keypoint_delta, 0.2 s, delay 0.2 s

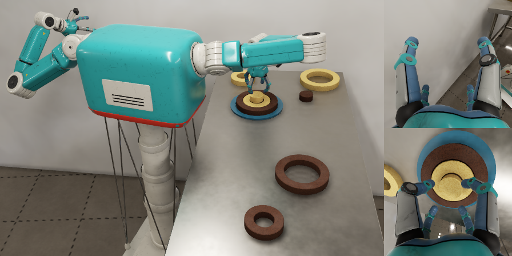R 220 862 1520, 0 99 17, -65 13 -75, 68, tips 0 -41 123, 41 0 123, 0 41 123, -41 0 123. L -537 673 1779, 56 55 62, 83 -29 -48, 126, tips 0 73 123, 73 0 123, 0 -73 123, -73 0 123. Base. Camera 962, -4 57 82, 100 7 0

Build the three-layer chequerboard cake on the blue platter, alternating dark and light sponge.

R500500498503499504497501497t500500500i500500500m500500500r499500500 L501500500 B488503448
